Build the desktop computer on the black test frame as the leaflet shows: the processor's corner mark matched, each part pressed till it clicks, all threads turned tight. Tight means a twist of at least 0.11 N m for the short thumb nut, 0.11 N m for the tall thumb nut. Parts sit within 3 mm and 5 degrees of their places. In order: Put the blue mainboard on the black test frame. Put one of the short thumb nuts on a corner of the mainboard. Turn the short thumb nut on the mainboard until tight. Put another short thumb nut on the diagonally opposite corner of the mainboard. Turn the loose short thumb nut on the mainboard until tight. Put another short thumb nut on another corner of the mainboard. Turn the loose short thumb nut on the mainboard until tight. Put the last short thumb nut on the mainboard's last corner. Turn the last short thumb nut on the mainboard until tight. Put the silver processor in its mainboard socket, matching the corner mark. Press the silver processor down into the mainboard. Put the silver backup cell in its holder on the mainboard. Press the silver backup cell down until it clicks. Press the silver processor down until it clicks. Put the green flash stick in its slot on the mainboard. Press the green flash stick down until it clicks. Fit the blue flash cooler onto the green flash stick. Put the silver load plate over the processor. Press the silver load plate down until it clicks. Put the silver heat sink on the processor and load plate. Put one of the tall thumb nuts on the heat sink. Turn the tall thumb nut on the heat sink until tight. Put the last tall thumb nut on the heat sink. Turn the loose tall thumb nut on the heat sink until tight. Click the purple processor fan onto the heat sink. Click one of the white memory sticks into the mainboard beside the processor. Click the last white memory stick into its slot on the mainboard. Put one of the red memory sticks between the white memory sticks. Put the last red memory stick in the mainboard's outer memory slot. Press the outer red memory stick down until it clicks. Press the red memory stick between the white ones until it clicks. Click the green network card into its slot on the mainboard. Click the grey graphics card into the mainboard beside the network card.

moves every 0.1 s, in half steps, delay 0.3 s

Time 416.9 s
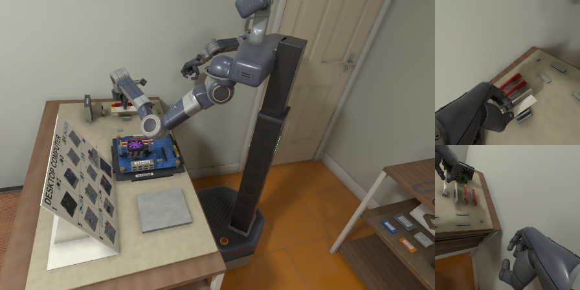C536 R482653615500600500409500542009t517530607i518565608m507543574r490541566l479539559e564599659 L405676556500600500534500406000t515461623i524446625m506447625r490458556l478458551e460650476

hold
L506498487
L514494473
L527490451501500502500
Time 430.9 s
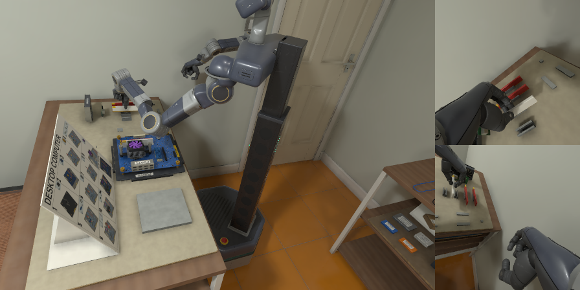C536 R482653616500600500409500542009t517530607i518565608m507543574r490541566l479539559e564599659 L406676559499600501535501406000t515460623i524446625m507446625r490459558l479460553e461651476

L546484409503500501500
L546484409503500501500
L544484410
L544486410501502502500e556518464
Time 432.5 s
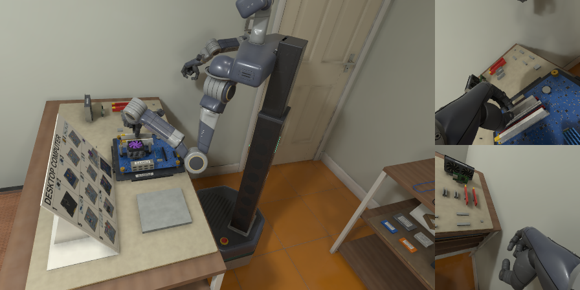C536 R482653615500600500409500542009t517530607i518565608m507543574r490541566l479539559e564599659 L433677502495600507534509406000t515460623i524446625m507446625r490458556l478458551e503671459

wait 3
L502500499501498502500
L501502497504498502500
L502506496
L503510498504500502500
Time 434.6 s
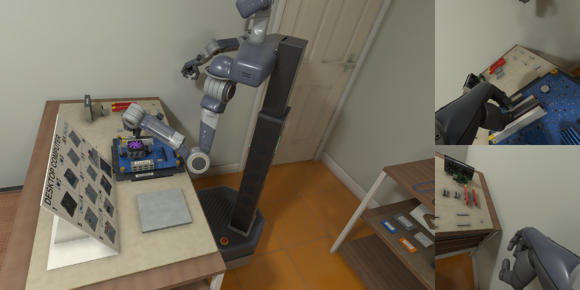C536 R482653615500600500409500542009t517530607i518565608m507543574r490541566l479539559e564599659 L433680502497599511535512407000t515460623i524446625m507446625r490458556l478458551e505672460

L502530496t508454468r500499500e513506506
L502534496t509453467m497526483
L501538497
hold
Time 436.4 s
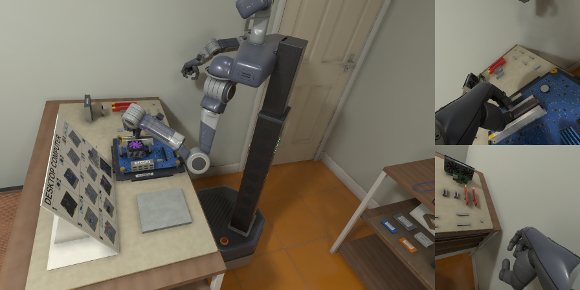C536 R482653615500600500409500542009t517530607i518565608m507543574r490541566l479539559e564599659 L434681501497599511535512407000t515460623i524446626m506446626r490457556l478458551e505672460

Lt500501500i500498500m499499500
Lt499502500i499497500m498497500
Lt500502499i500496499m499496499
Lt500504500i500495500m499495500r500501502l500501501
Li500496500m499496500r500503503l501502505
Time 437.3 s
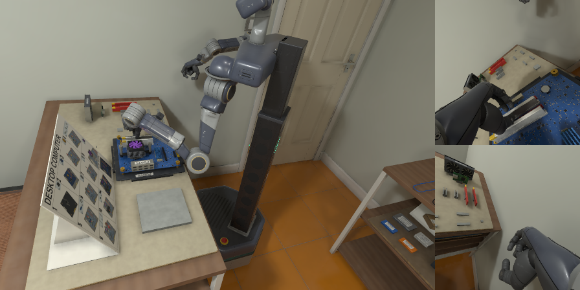C536 R482653615500600500409500542009t517530607i518565608m507543574r490541566l479539559e564599659 L433680502497599512535512407011t515466624i524439626m506439626r490460559l478460554e505672460

L502476499r500500502
L502480499r500500502
Lr500500502
Lr500500502
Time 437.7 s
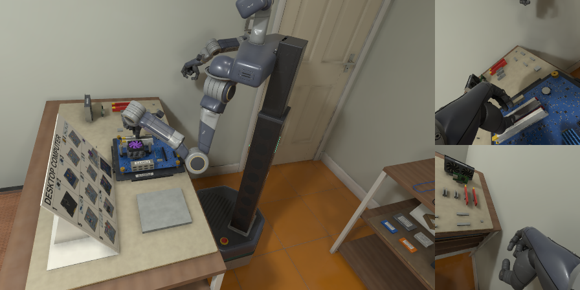C536 R482653615500600500409500542009t517530607i518565608m507543574r490541566l479539559e564599659 L433677502497599511535512407013t515467624i524439626m506439626r490460563l479461558e503671458

hold
hold
hold
hold
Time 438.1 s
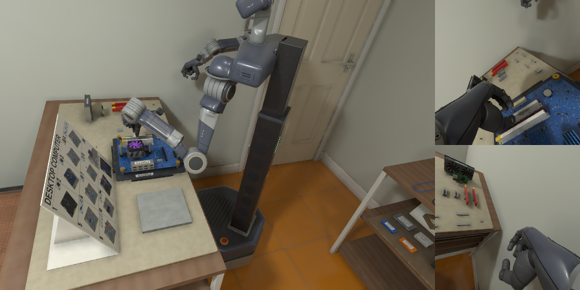C536 R482653615500600500409500542009t517530607i518565608m507543574r490541566l479539559e564599659 L433675501497599511535512407014t515467624i524439626m506439626r490460566l479461559e502670457

L502498499
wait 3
L494498513t500502500i500498500m500498500
L483498529
L465498554
L450496577498500501500
L442494591e424468501
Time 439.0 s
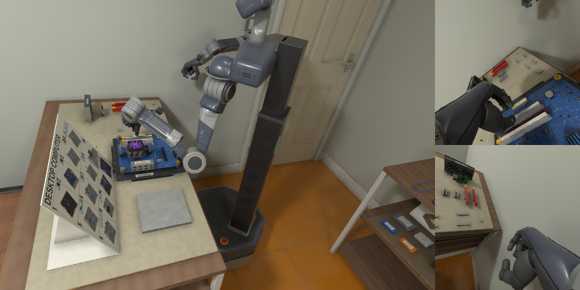C536 R482653615500600500409500542009t517530607i518565608m507543574r490541566l479539559e564599659 L432674505497599511535512407016t515469624i524437626m506437626r490460566l479461559e500670457

L439494597e417464510
L439492600e414462524
L437492601499498503500
L437492601
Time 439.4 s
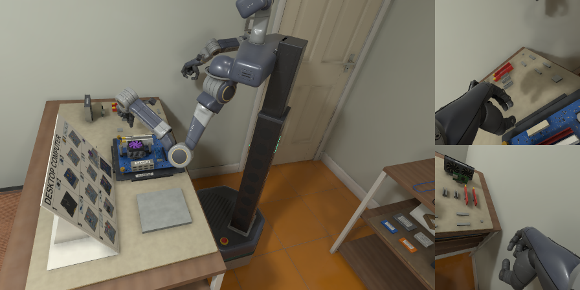C536 R482653615500600500409500542009t517530607i518565608m507543574r490541566l479539559e564599659 L419674524498599510535510407017t515469624i524437626m506437626r490460566l479461559e483663458

L439494600
L439494600500500500500
L436492599
L438494598499500503500
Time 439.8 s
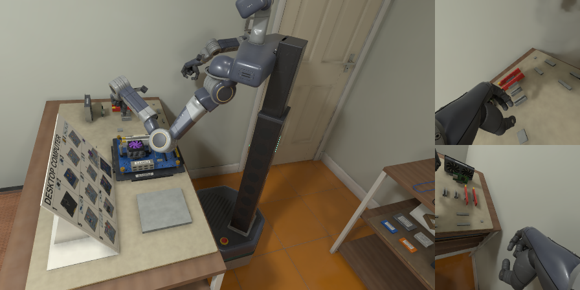C536 R482653615500600500409500542009t517530607i518565608m507543574r490541566l479539559e564599659 L406673546497600509535509407017t515469624i524437626m506437626r490460566l479461559e466654468

L441502592
L457524568e474464565
L475544540
L489540516
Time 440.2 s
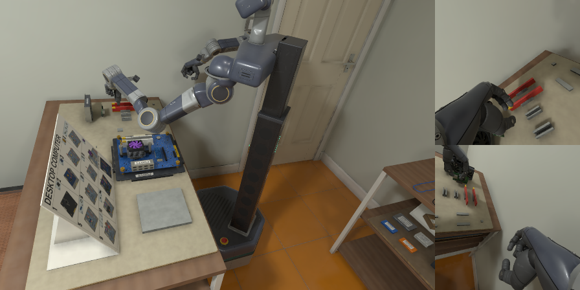C536 R482653616500600500409500542009t517530607i518565608m507543574r490541566l479539559e564599659 L392672568498600508535508407017t515469624i524437626m506437626r490460566l479461559e454642486

L498526504
L501512497
hold
hold
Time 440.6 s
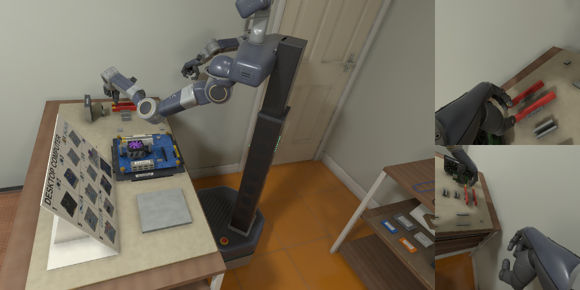C536 R482653616500600500409500542009t517530607i518565608m507543574r490541566l479539559e564599659 L389680574497600508535509407017t515469624i524437626m506437626r490460566l479461559e453641492

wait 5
L502502499
L503506501
L504514500
L503520498500502500500
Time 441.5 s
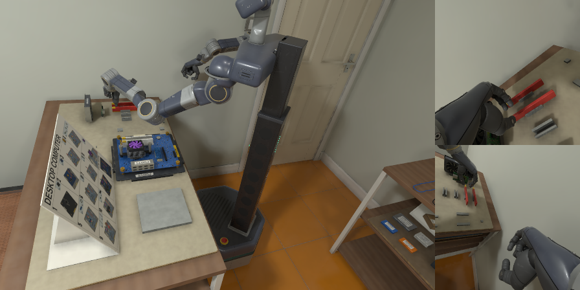C536 R482653616500600500409500542009t517530607i518565608m507543574r490541566l479539559e564599659 L388681574497600508535509407017t515469624i524437626m506437626r490460566l479461559e453642492

L503524498
L503522498
L502516499
L502508499
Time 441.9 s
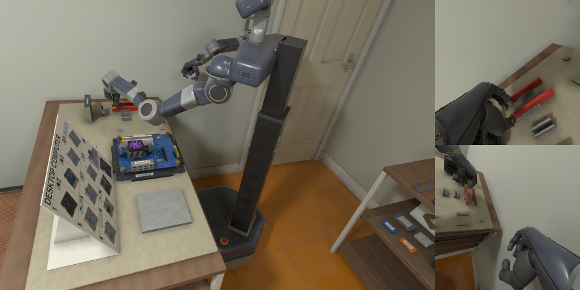C536 R482653616500600500409500542009t517530607i518565608m507543574r490541566l479539559e564599659 L389685574497600508534509406017t515469624i524437626m506437626r490460566l479461559e454643493

hold
hold
hold
hold
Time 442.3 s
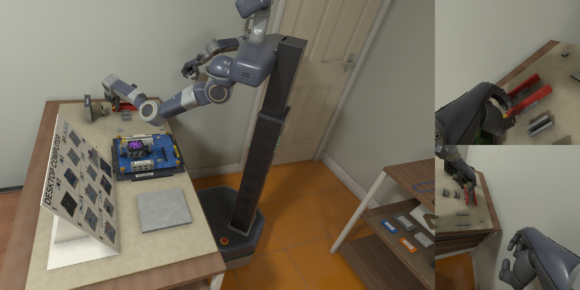C536 R482653616500600500409500542009t517530607i518565608m507543574r490541566l479539559e564599659 L389688574497600508534509406017t515469624i524437626m506437626r490460566l479461559e455644493

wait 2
Lt500495500i500505500m500505500
Lt500494500i500506500m500506500
Li500506500m500506500
Lt500495500i499506500m500506500
Lt500495500i500506500m500506500
Lt500500499i500506500m500506500
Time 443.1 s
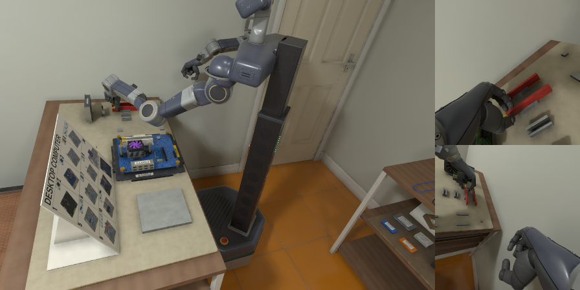C536 R482653616500600500409500542009t517530607i518565608m507543574r490541566l479539559e564599659 L389688574497600508534509406008t515465625i524441626m506441626r490460566l479461559e455644493

Lt502480491i498510495m499509494r500500499l500499499
Lt506460478i495518490m498517488r500500497l500500498
Lt509449464i493524485m498523483l501500497
L502488496t509451466i494525485r500500497l501500497
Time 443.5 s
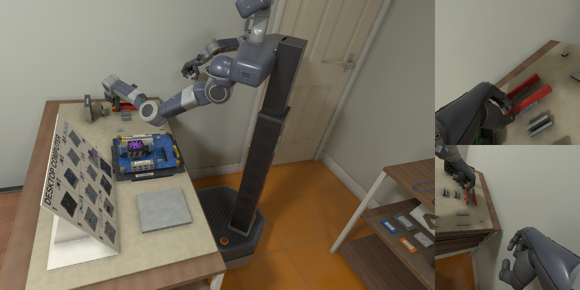C536 R482653616500600500409500542009t517530607i518565608m507543574r490541566l479539559e564599659 L389688574497600508534509406003t515465625i525446627m506446627r490460566l479461559e455644493

L503472493i495526485r500500497
L508452481m498525483r500500497l500500498
L517440462499500503500r500500497l500500498
L529450436e510512438
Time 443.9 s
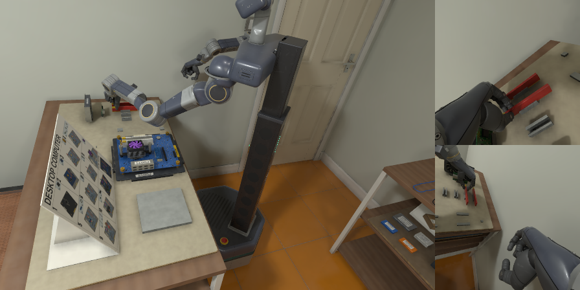C536 R482653616500600500409500542009t517530607i518565608m507543574r490541566l479539559e564599659 L389686574497600508534509406000t515460623i523446625m506446625r490460562l479461556e454644492

L538466416499500503500r500499497l500499498e523524426
L542476407499500505500e536532427
L542480407e541530433
L545482408498500504500r500499499l500499499e543528439
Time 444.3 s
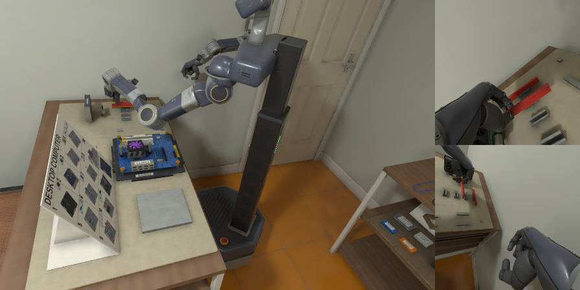C536 R482653616500600500409500542009t517530607i518565608m507543574r490541566l479539559e564599659 L393676563495600508534509406000t515460623i523446625m506446625r490460559l479461554e457647479

L544482406498500504500e545526443
L543482404498502504500
L544480406498502504500t508453467r499499499l500499499
L542480407498500504500
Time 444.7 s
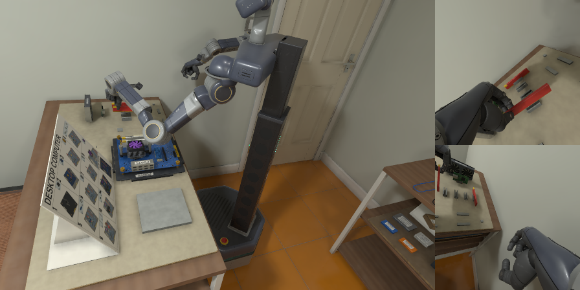C536 R482653615500600500409500542009t517530607i518565608m507543574r490541566l479539559e564599659 L402671543490599507534510406000t515460623i523446625m506446625r490459557l478459552e467654465

L542480407499500503500
L544482406499502503500
L544482406498502504500
L542488407498500504500e550510470
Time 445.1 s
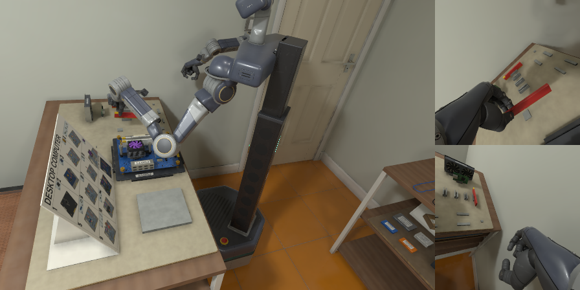C536 R482653615500600500409500542009t517530607i518565608m507543574r490541566l479539559e564599659 L410667522486599506534510406000t515460623i523446625m506446625r490458556l478458551e479659456

L539498414499500503500e552512478
L529524436e551518495
L518546461498502501500
L509544480
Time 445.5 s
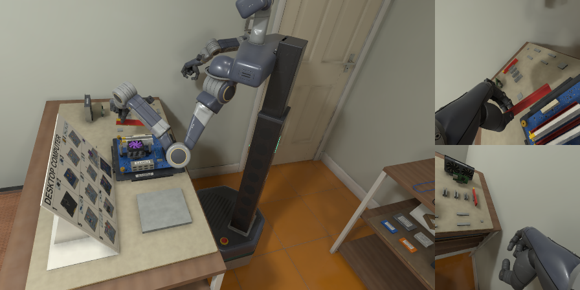C536 R482653615500600500409500542009t517530607i518565608m507543574r490541566l479539559e564599659 L419664502483598505533511406000t515460623i523446625m506446625r490458556l478458551e491662450

L504528495
L502514499
hold
hold
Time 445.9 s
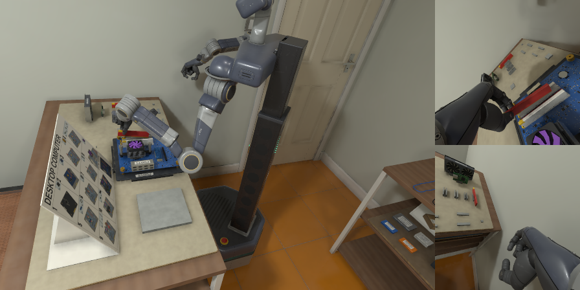C536 R482653615500600500409500542009t517530607i518565608m507543574r490541566l479539559e564599659 L422672494482598505532511406000t515460623i523446625m506446625r490458556l478458551e498667452

hold
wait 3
L502502499
L503504498501502502500
L505508497
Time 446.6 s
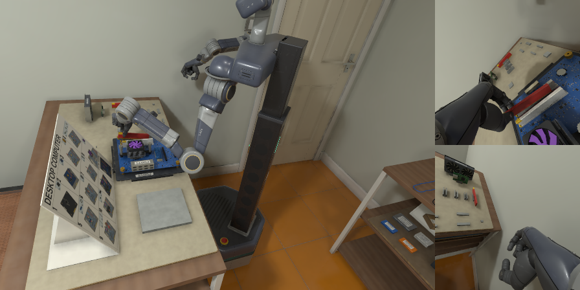C536 R482653615500600500409500542009t517530607i518565608m507543574r490541566l479539559e564599659 L422673494482598505532510406000t515460623i523446625m506446625r490458556l478458551e499667452

L509510499501502502500
L509510504
L509508507
L509506507
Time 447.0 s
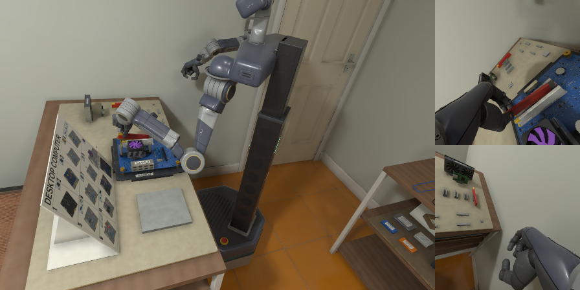C536 R482653615500600500409500542009t517530607i518565608m507543574r490541566l479539559e564599659 L423674494481598505531511406000t515460623i523446625m506446625r490458556l478458551e500668453

L509506507
L508504505
hold
L503500501
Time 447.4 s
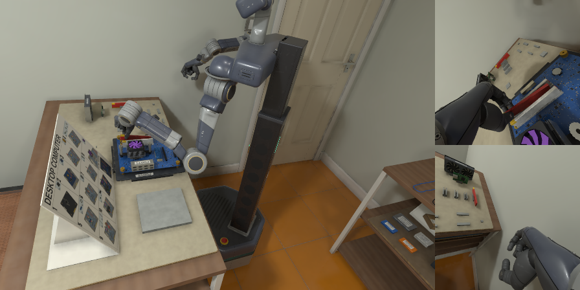C536 R482653615500600500409500542009t517530607i518565608m507543574r490541566l479539559e564599659 L424676495481598505531511405000t515460623i523446625m506446625r490458556l478458551e502669455

hold
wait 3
L504500500
hold
L509500499
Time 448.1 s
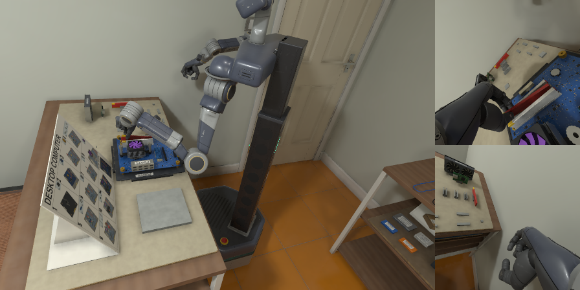C536 R482653615500600500409500542009t517530607i518565608m507543574r490541566l479539559e564599659 L425677496481598505531511405000t515460623i523446625m506446625r490458556l478458551e503670456

L512500500
L511498498
L508498498t508454468i494527484r500499500
hold
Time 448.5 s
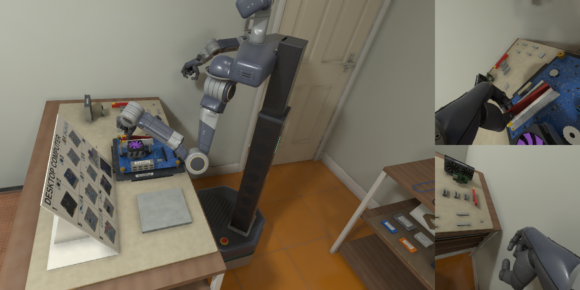C536 R482653615500600500409500542009t517530607i518565608m507543574r490541566l479539559e564599659 L426677496481598506531511405000t515460623i523446625m506446625r490458556l478458551e504670457

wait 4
Lt503474488i497515494m499513493
Lt501500500i500501500m500501500
Lt500501500i500499500m501499500
Lt500502500i500497500m501497500
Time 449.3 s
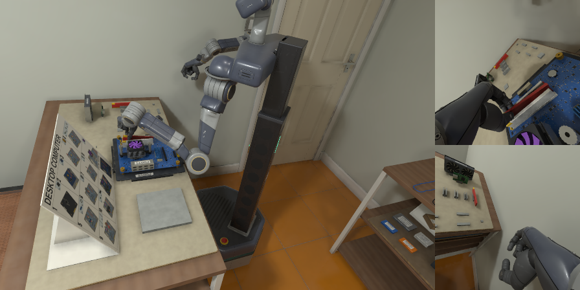C536 R482653615500600500409500542009t517530607i518565608m507543574r490541566l479539559e564599659 L427677495481598505531511406000t515461623i523446625m506446625r490457556l478458551e504671457

Lt500503499i500496499m500497499
Lt501504500i500495500m500495500r500501502l500501501
Lt501505501i500496500m500496500r500501504l501503503
Lt501504501i500498500l500501504
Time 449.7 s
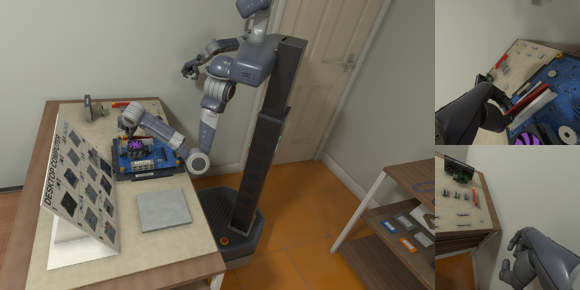C536 R482653615500600500409500542009t517530607i518565608m507543574r490541566l479539559e564599659 L427677495481598505531511405005t514463624i524443626m506443626r490457556l478458551e504671457

L502498499t502504502r500501506l501501503
L502492499t502504501l500499504
L502482499t501502501r500501505l501501504
L502472499t500499500r500500502l501501504
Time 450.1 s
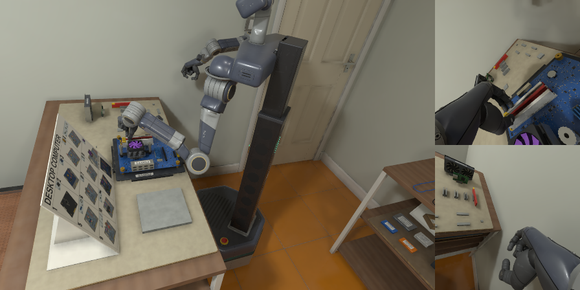C536 R482653615500600500409500542009t517530607i518565608m507543574r490541566l479539559e564599659 L427677496481598505531511405012t514466624i524439625m506439625r490458560l478460554e504671457

L500472500t499498500r500500502
L500478500
L502486499
hold
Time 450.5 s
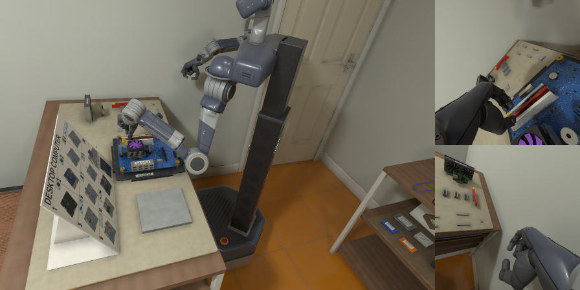C536 R482653615500600500409500542009t517530607i518565608m507543574r490541566l479539559e564599659 L427673495481598505531511405014t516469625i523439625m506439625r490459565l479461559e502669455

hold
hold
hold
hold
